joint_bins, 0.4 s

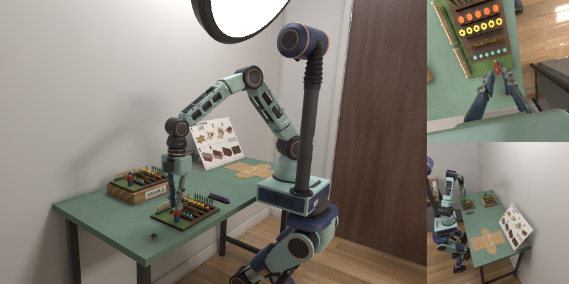R joints -54 34 15 92 -10 55 -19, 252 483 90, 0 1 -100, -100 -4 0, 22. Torso joints 287. Base. Camera -480 1224 554, 60 -77 -22, -79 -62 3

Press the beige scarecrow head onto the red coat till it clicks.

112 158 132 67 122 159 123 32 128 128 128 128
